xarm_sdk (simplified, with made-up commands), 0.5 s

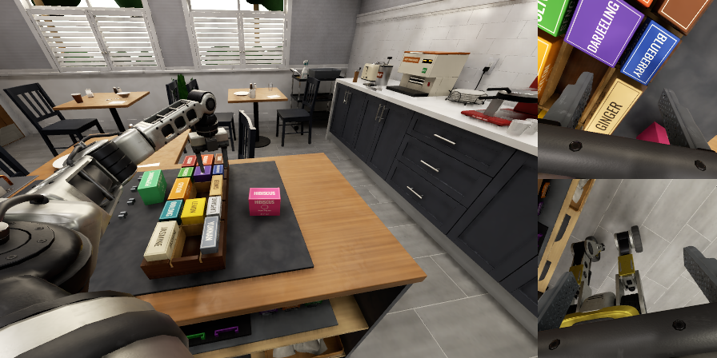R 291 -179 266, 0 0 -100, 0 -100 0, 110. L 461 530 123, 0 0 -100, 88 -47 0, 69. Base. Head 35 35. Camera 112 51 469, 66 47 -58, 58 -81 0
right.set_servo_cartesian([290.9, -178.8, 265.9, -179.9, 0.0, 0.0])
right.set_gripper_position(850)
left.set_servo_cartesian([461.2, 530.2, 123.1, -179.8, -0.1, 61.8])
left.set_gripper_position(533)
base.move(0.0, 0.0, 0.0)
head.move(35.4, 35.5)

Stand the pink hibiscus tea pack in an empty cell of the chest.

right.set_servo_cartesian([290.8, -178.8, 265.9, -179.9, 0.0, 0.0])
left.set_servo_cartesian([472.6, 462.2, 121.1, -180.1, -0.2, 82.6])
left.set_gripper_position(563)
